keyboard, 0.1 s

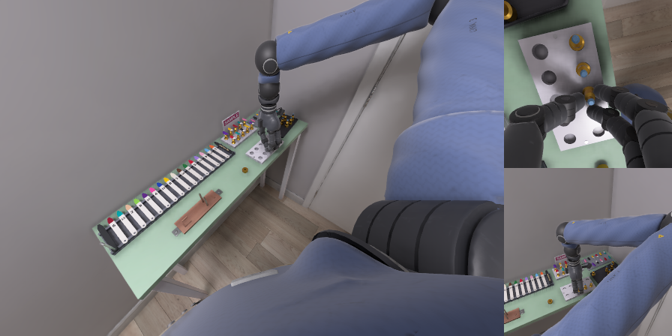R 74 534 580, 6 100 -4, 57 -7 -82, 5, tips 0 -15 177, 15 17 179, -15 9 177. Base. Camera 572, 0 77 64, 100 0 0

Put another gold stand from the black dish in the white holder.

> z7 thumb 0 -2 1 index 0 1 1 middle 0 2 0
